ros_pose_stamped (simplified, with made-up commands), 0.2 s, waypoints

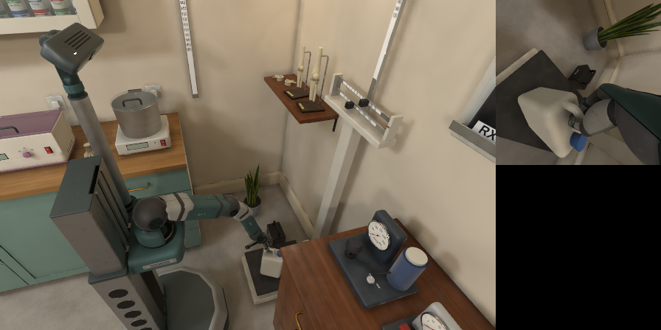R 587 151 327, 36 -46 -81, 30 88 -37, 0, tips 19 43 123, 22 53 125, 4 59 122. Camera 221 -652 1740, 21 73 -65, 96 -27 0
pose: {position: {x: 0.5867, y: 0.1506, z: 0.3273}, orientation: {x: 0.110, y: 0.945, z: -0.220, w: 0.216}}
gripper: {position: 0.0000}
thumb: {thumb_x: 0.0187, thumb_y: 0.0433, thumb_z: 0.1228}
index: {index_x: 0.0215, index_y: 0.0529, index_z: 0.1252}
middle: {middle_x: 0.0038, middle_y: 0.0588, middle_z: 0.1224}

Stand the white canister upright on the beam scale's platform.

pose: {position: {x: 0.5786, y: 0.1546, z: 0.3264}, orientation: {x: 0.107, y: 0.945, z: -0.224, w: 0.214}}
gripper: {position: 0.0008}
thumb: {thumb_x: 0.0195, thumb_y: 0.0728, thumb_z: 0.1060}
index: {index_x: 0.0185, index_y: 0.0289, index_z: 0.1132}
middle: {middle_x: 0.0048, middle_y: 0.0533, middle_z: 0.1203}
